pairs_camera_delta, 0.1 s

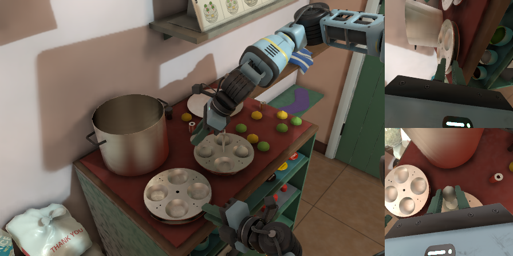R 12 27 959, -53 66 53, 5 -60 80, 31. L 41 209 797, -65 -12 75, 27 88 38, 16. Base. Camera 699, -4 -80 -60

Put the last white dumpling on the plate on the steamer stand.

R: position x=+33 y=+21 z=-35 rotation rx=-0.3 ry=+0.2 rz=-0.2 grip=-1 | L: position x=+0 y=+0 z=+0
